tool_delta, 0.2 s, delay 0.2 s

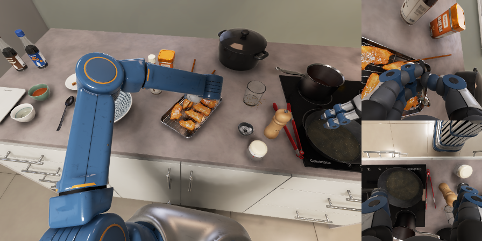R 479 415 294, 0 100 0, -98 0 18, 115, tips 0 -72 116, 15 70 117, -15 70 117. L 46 555 568, -21 70 69, 22 -65 73, 0, tips 0 9 107, 15 -8 112, -15 -8 112. Camera 658, 0 81 59, 100 0 0

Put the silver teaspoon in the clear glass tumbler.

R500500500 L498499497496501501500t500496497i500508493m500508493
